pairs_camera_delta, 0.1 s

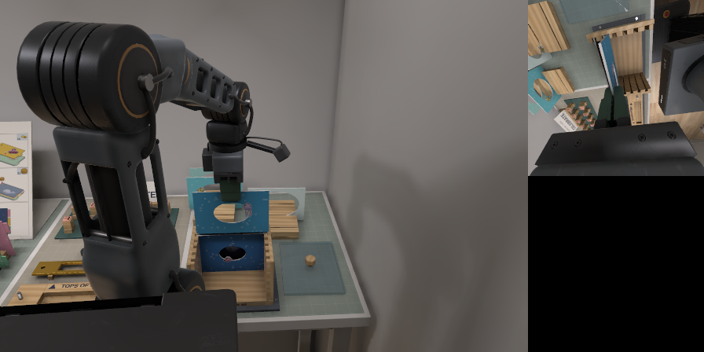R -65 34 789, 1 87 49, 5 49 -87, 1. Camera 632, 0 -88 -48

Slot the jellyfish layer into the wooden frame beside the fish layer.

position x=-3 y=+4 z=-8 rotation rx=-0.5 ry=-0.1 rz=+0.1 grip=-1
